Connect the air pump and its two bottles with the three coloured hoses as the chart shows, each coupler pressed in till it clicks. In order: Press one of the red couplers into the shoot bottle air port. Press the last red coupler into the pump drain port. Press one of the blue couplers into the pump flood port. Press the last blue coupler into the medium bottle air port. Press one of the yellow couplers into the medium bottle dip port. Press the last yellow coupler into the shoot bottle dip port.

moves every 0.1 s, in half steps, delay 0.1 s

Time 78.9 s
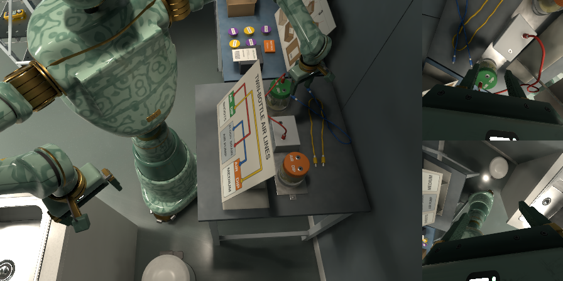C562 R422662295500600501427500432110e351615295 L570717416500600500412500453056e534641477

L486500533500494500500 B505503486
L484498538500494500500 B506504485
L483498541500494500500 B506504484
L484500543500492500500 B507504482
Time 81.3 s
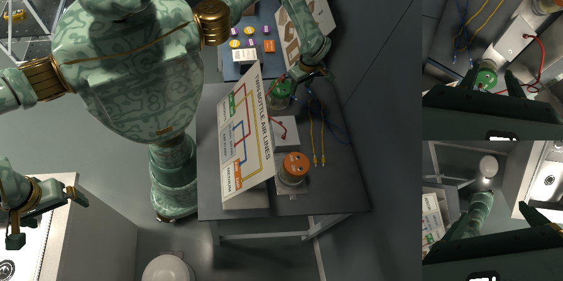C562 R401662290500600501408500462110e335615315 L570717416500600500412500453056e541645482

L491498521 B503502491
L493500518500498500500 B503502493
L495500514 B502501494
L498500507
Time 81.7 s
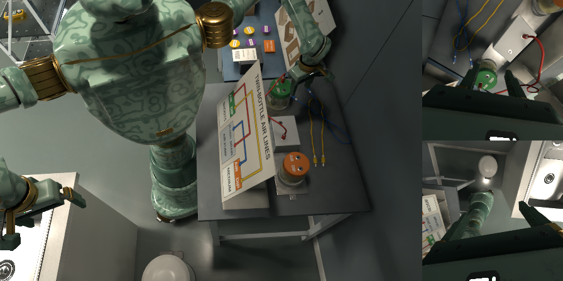C562 R400662290500600501407500464110e334615317 L570717416500600500412500453056e541644481

hold
hold
hold
hold
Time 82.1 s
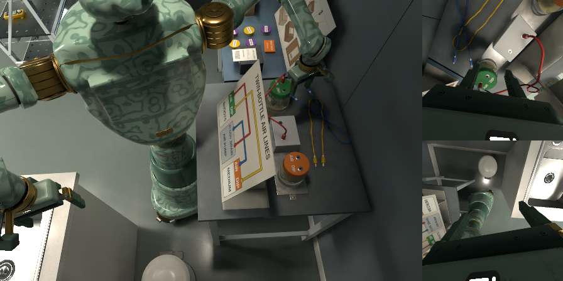C562 R399662290500600501407500464110e334615317 L570717416500600500411500454056e541644481

L501498517508498504500
L501496534514498509500
L501496544522498513500
L504496548527498515500e524478479
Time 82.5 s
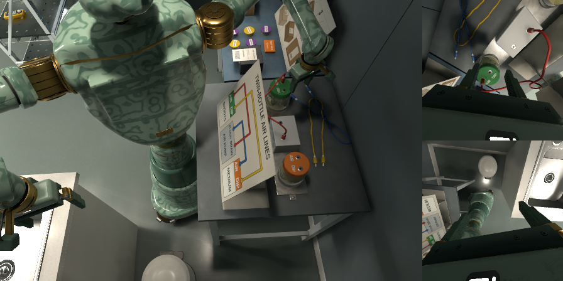C562 R400662290500600501407500464110e334615317 L570717421495600507412499453056e541642481

L507496542531498517500e531484474
L508494537532500516500
L507496530534498515500
L507496522534498515500
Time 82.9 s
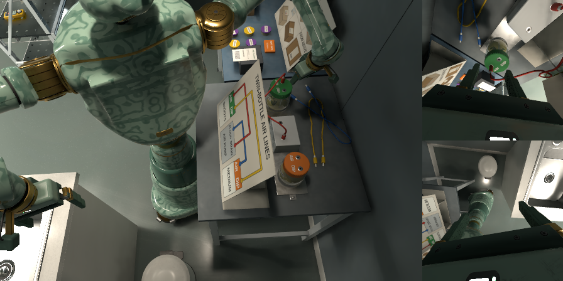C562 R400662290500600501407500464110e334615317 L571716429484594529412500452056e547637475

L508496517535498516500
L511496514534498515500
L511498512532498516500
L510500510532498516500
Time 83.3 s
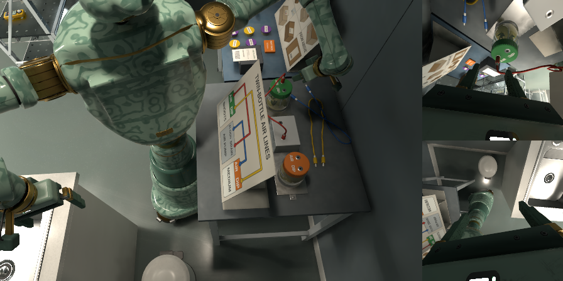C562 R400662290500600501407500464110e334615317 L573715433473582551413502450056e557635464

L512504509532496516500
L516508508531494517500
L521524511525490516500
L525542516517484512500
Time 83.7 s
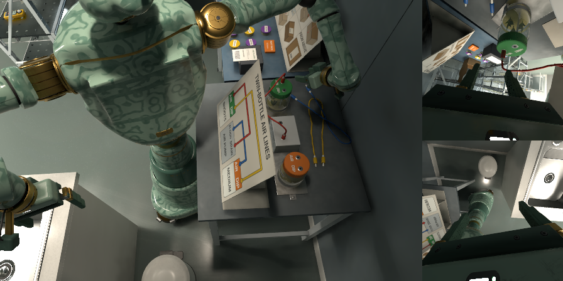C562 R400662290500600501407500464110e334615317 L576716434463566565414503448056e565639451

L523560523498480501500
L517568532482480489500
L510562540475484484500
L503554543477488483500
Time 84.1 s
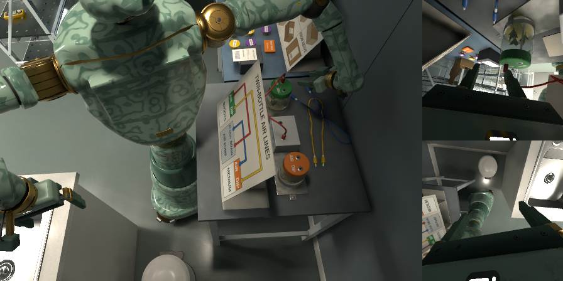C562 R400662290500600501407500464110e334615317 L580728439452564560422501437056e567644445

L497542542482494486500
L493528538488496491500
L496514521494498495500
L499504508
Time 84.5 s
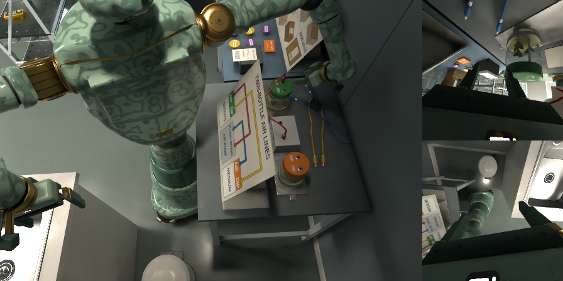C562 R400662290500600501407500464110e334615317 L580738449456576548427500432056e565641450

hold
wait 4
L499498498
hold
hold
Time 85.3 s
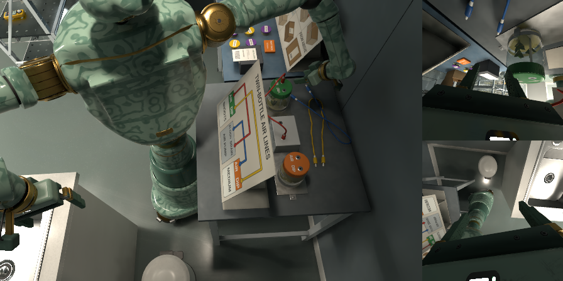C562 R400662290500600501407500464110e334615317 L580738449456576548427500432056e565640451

hold
L498528501500500500472
L498558501
L498580501
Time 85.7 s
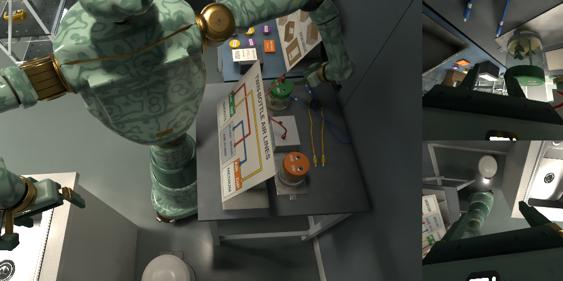C562 R399662290500600501407500464110e334615317 L580740449456576547427500432055e566641449

L498590501
L498588501
L498578501e502564446
L500568500
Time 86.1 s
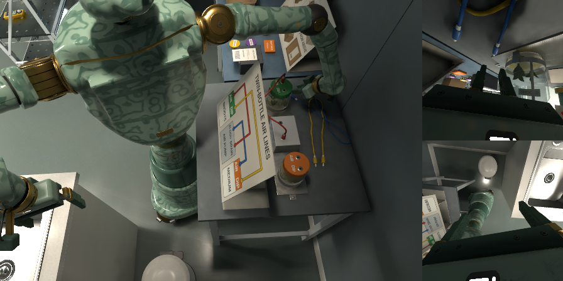C562 R400662290500600501407500464110e334615317 L579761449456576548426500432028e568654437

L503554500499502498500
L501540502
L501528502
L500514500
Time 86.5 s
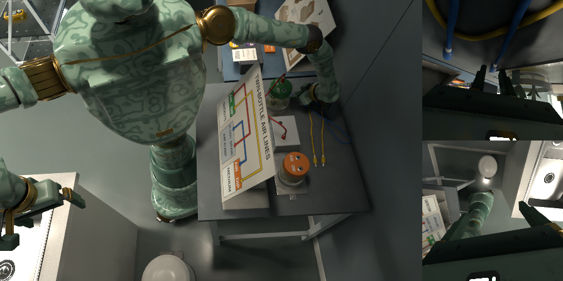C562 R400662290500600501407500464110e334615317 L579772449457576548426500433028e567666429

L500504500
hold
L500502500500500500472
hold
L500502500
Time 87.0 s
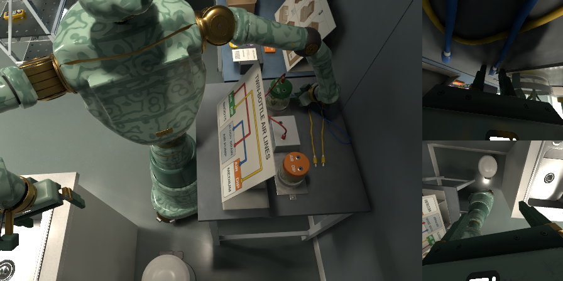C562 R399662290500600501407500464110e334615317 L579773449457576548426500433028e566668428

hold
hold
hold
L503472500498506497500
L507442500495514494500
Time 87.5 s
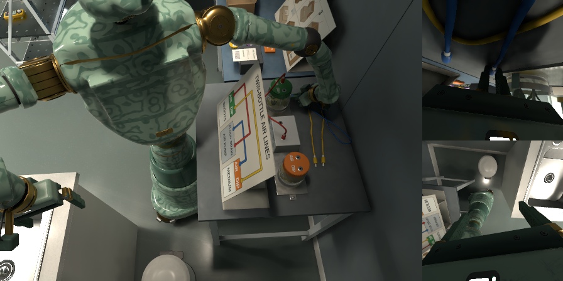C562 R400662290500600501407500464110e334615317 L579772449457576548425500433014e566668428

L510428500494522492500
L513432500495528494500
L513448500499528496500
L513466500502524496500
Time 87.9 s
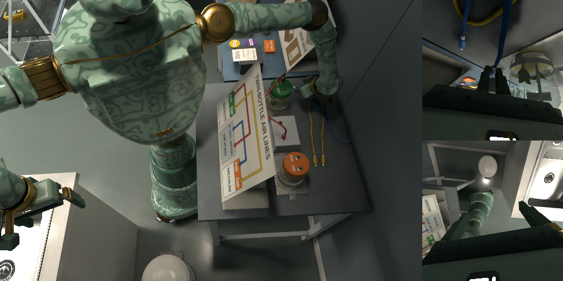C562 R399662290500600501407500464110e334615317 L582758449470581551415502447014e568651439

L513474500502520499500
L511474502502520499500
L509476498500520497500
L508478497500520497500
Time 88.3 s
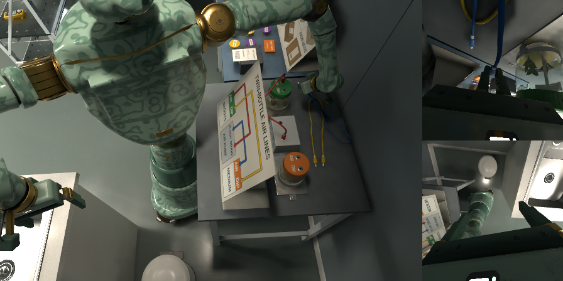C562 R400662290500600501407500464110e334615317 L585752449480580556408504461014e567646444

L507480500500520497500
L507482500500520497500
L508482497500520497500
L506484498499520498500
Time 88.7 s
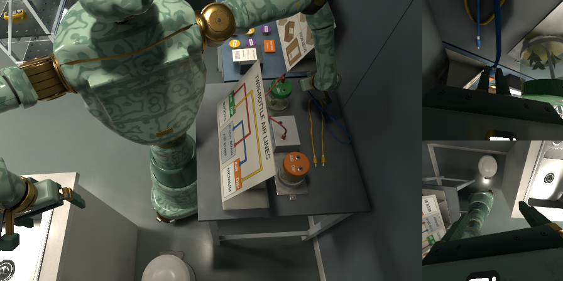C562 R400662290500600501407500464110e334615317 L586748449490581558403506476014e566643448

L506484498499520498500
L505484496499522498500
L505480494499528496500
L507478492498534497500
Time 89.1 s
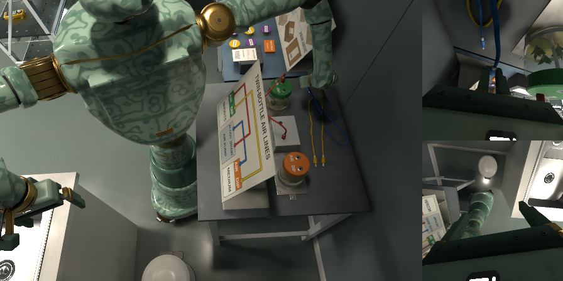C562 R400662290500600501407500464110e334615317 L588745448501581558401507492014e565640451

L506476491496538498500
L504478489496538498500
L500480487496538498500
L500482487494538499500
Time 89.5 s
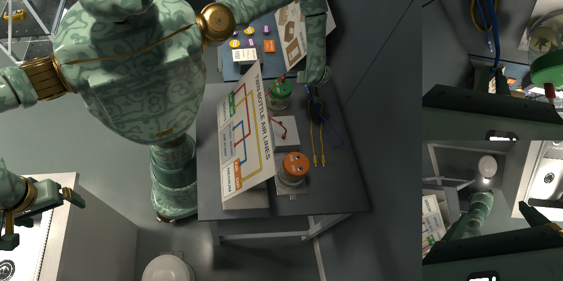C562 R400662290500600501407500464110e334615317 L589740446518583553402509519014e562636456

L498484487493538500500
L496484485493538500500
L493484485494538502500
L493486485492536503500
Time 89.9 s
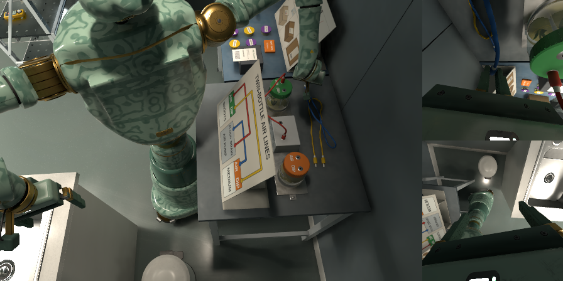C562 R400662290500600501407500464110e334615317 L588737443532585542412510545014e559631460

L491488484492536503500
L491488484494536505500e478480527
L488488484492536506500
L488488484493536508500
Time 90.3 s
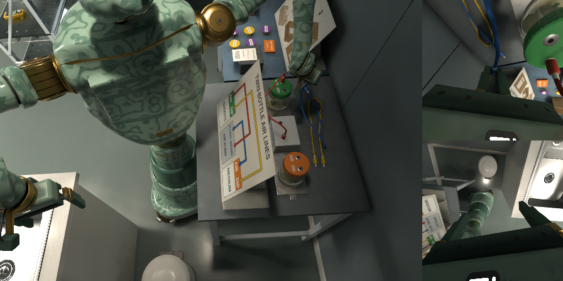C562 R400662290500600501407500464110e334615317 L587734439538588528427511567014e555627465

L487488482495536506500
L487490482493534508500
L485492484494536509500
L484490482496536511500e483482511
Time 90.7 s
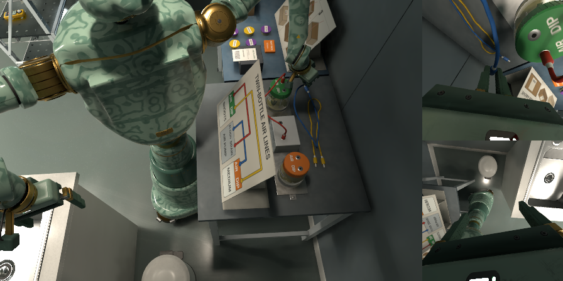C562 R400662290500600501407500464110e334615317 L584732436539591513446511584014e551622469

L484490482496534511500
L482492483496534511500
L482492483497536512500
L481492482498536511500
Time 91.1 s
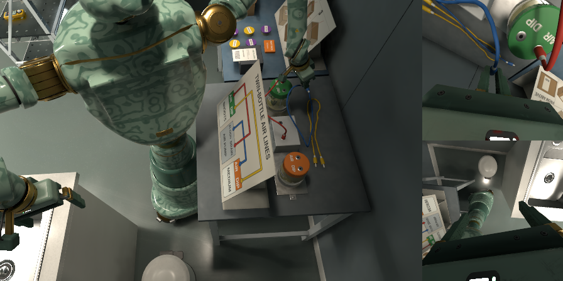C562 R400662290500600501407500464110e334615317 L580730432533594501469510595014e548618470

L481492482500534513500
L479494483500534513500
L478494481501534514500e511476474
L478494481502534516500e513476468
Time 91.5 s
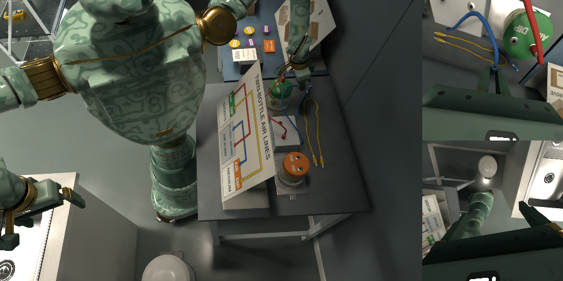C562 R400662290500600501407500464110e334615317 L576729428523597493493508599014e549612466

L478496481502534516500e520472454
L477496483505534516500e523472445
L477496483506534518500
L475498481506534518500
